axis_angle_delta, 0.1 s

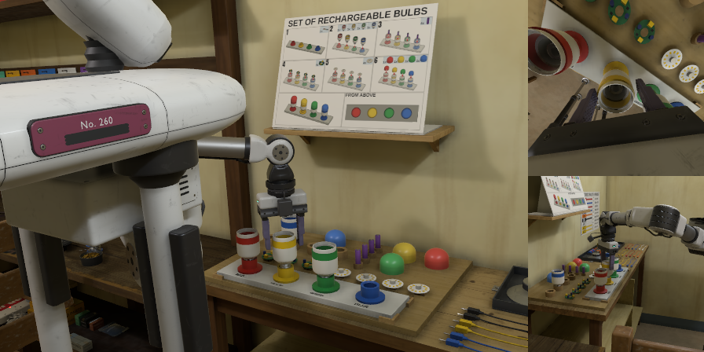R 663 53 925, 0 0 -100, 72 -69 0, 68. Base. Camera -325 -634 1378, 78 58 -23, 58 -81 -6

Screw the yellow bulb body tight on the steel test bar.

position: 0.0 0.0 0.0; rotation: -0.03 0.04 1.00 2.5
base: 0.0 0.0 0.0
